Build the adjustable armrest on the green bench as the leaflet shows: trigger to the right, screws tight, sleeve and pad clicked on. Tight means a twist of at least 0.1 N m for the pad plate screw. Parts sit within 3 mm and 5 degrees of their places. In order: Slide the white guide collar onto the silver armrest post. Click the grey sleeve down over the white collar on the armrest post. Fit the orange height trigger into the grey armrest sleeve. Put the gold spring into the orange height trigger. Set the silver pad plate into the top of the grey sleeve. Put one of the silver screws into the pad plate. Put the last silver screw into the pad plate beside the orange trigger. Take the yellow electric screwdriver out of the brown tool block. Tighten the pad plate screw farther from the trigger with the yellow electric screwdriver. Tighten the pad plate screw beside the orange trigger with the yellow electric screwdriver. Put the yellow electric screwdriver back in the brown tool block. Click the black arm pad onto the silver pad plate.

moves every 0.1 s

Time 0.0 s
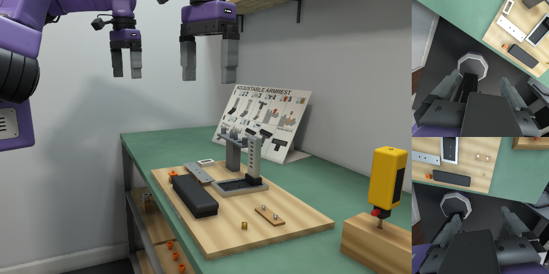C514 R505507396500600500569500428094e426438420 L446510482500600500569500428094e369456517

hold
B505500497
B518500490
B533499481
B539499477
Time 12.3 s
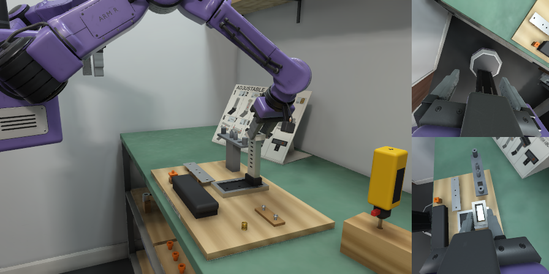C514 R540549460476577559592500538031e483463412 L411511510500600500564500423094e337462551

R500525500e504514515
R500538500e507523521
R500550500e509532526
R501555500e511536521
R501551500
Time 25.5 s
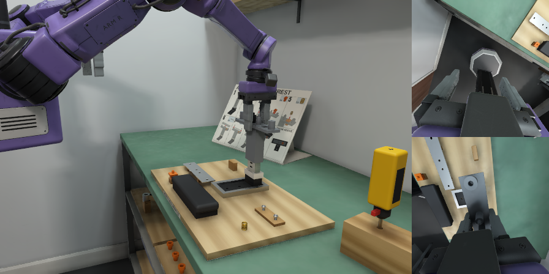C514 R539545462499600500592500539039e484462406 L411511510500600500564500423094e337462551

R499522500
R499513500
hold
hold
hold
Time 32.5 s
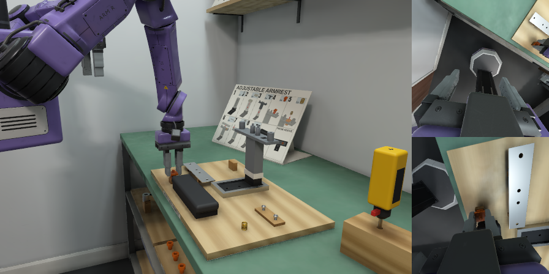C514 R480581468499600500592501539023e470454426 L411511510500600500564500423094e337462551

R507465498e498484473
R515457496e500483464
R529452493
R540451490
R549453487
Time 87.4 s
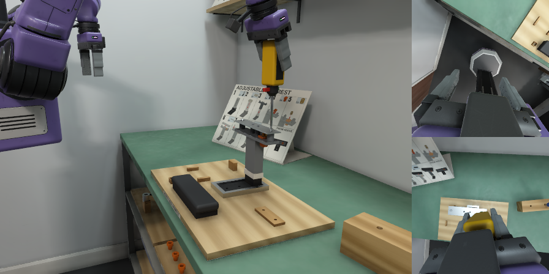C514 R549503447534591524560498420046e460439391 L410511510500600500564500423094e337462551

hold
hold
hold
hold
hold
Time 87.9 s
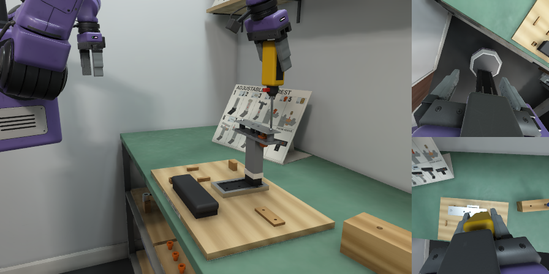C514 R549503447534591524560498420046e460439391 L410510510500600500564500423094e337462551

hold
hold
hold
hold
R500506502
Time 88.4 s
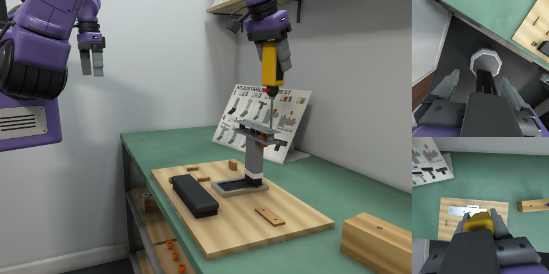C514 R549503447534591524560498420046e460439391 L410510510500600500564500423094e337462551

hold
hold
R501506502
hold
hold
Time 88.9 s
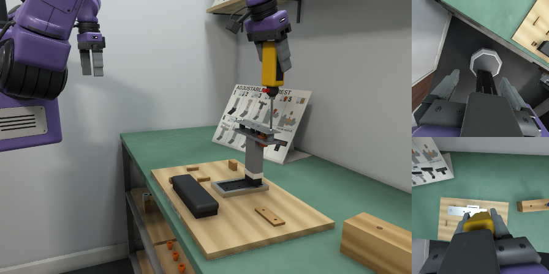C514 R549503447534591524560498420046e460439391 L410510510500600500564500423094e337462551

hold
hold
hold
R500506501
hold
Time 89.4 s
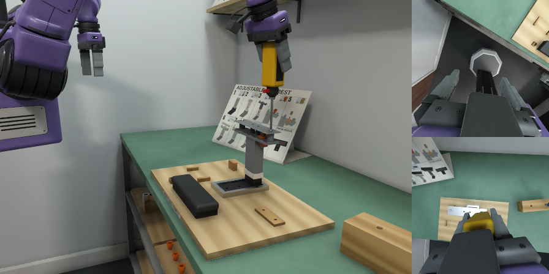C514 R549503447534591524560498420046e460439391 L410510510500600500564500423094e337462551

hold
R501506502
hold
hold
hold
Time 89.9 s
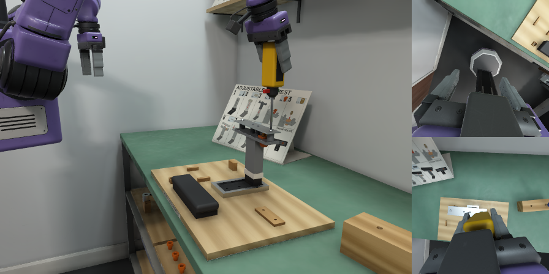C514 R549504447534591524560499420046e460439391 L410510510500600500564500423094e337462551

hold
hold
hold
hold
R500505501
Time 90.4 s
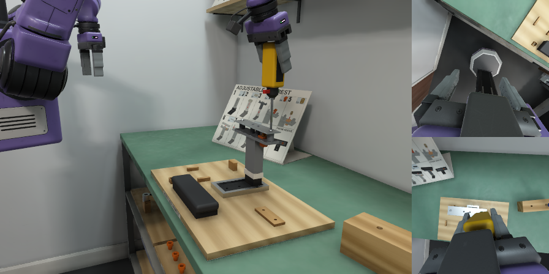C514 R549504447534591524560499420046e460439391 L410510510500600500564500423094e337462551

hold
hold
hold
hold
hold
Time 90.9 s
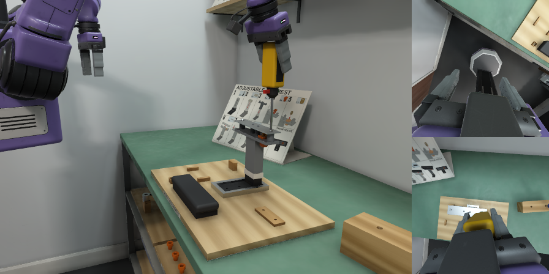C514 R549504447533591524562498421046e461439391 L410511510500600500564500423094e337462551

hold
hold
hold
R501502500
R502500499
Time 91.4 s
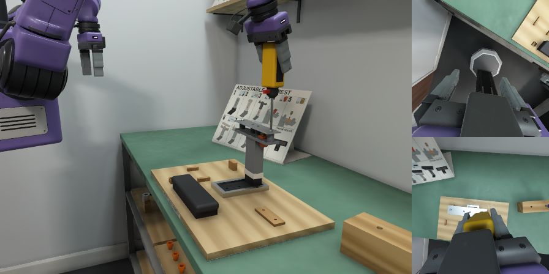C514 R549504447533591524562498421046e460439391 L410511510500600500564500423094e337462551

R501499499501498501500
R501498500501494501500
R500494501501494501500
R500491500
hold
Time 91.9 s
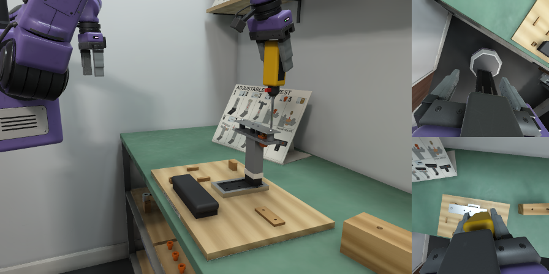C514 R550503447530591527566501425046e462440389 L411511510500600500564500423094e337462551

R498494500500499499500
hold
hold
hold
R500493500
R501488498
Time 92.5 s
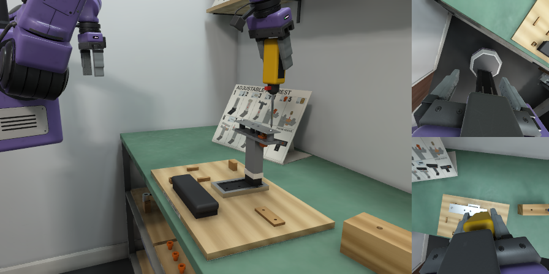C514 R549501447531591527566500425046e461440388 L411511510500600500564500423094e337462551

R509488486500501500500
R518493472500502500500
R528504458500503500500
R534514449500503501500
R536521446500503500500
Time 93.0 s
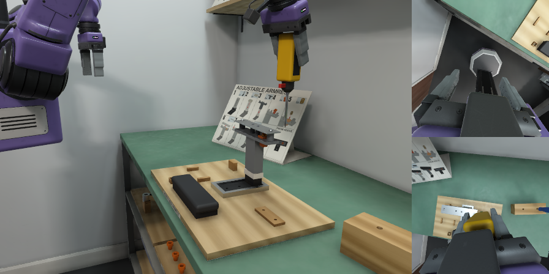C514 R557500435531591527564500424046e465443384 L411511510500600500564500423094e337462551

R536524445500504500500
R535525446500504500500
R534525447499504500500
R535526447499504499500
R535527447499504499500
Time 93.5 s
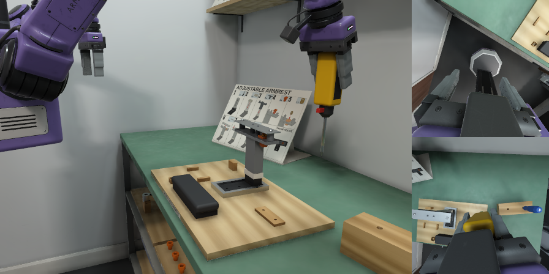C514 R573511412532591525560500420046e474453377 L411511510500600500564500423094e337462551

R534529447500504500500
R533531448500504500500
R532534451500504500500
R530538456
R523538466500503499500
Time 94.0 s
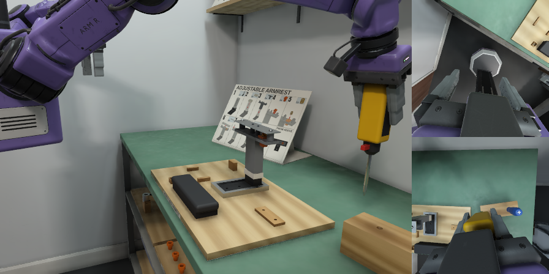C514 R587526390532592523556501417046e485469374 L411510510500600500564500423094e337462551

R515535477
R507522489500502499500
hold
hold
R499498501
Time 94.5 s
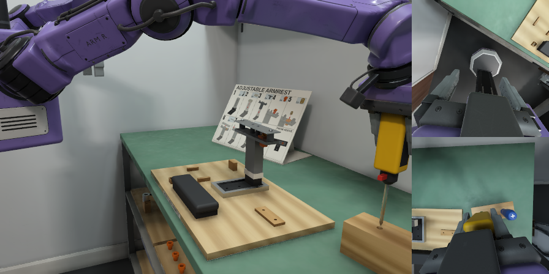C514 R591535384534591522554500416046e489476374 L411511510500600500564500423094e337462551

hold
hold
R499501500
R498503500
R498506500
